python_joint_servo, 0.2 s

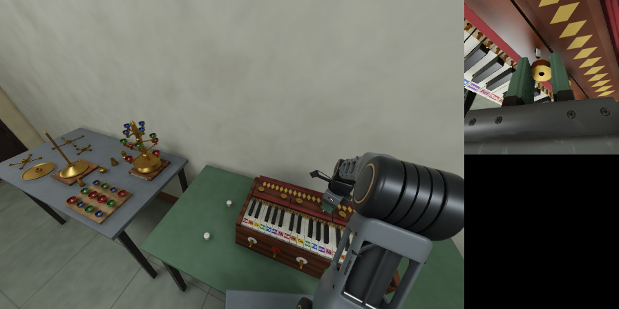R joints 26 22 108 -1 49 -70, 449 -192 213, 0 -1 -100, 70 -72 1, 23. Torso joints 472. Base. Camera 26 171 792, 78 4 -62, 5 -100 0
arm.servo_j([0.455, 0.390, 1.885, -0.015, 0.861, -1.219])
arm.gripper.move(0.023)
torso.move(0.472)
base.move(0.000, 0.000, 0.000)

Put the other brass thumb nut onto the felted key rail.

arm.servo_j([0.439, 0.395, 1.893, -0.009, 0.849, -1.260])
arm.gripper.move(0.000)
